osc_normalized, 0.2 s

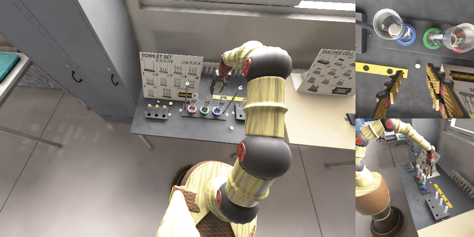R 689 119 918, -1 -1 -100, -37 93 -1, 50. Base. Camera 38 211 1736, 40 12 -91, 29 -96 0

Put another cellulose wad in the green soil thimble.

[0.087, 0.064, -0.255, 0.015, -0.005, 0.104, 0.24, 0.000, 0.000, 0.000]
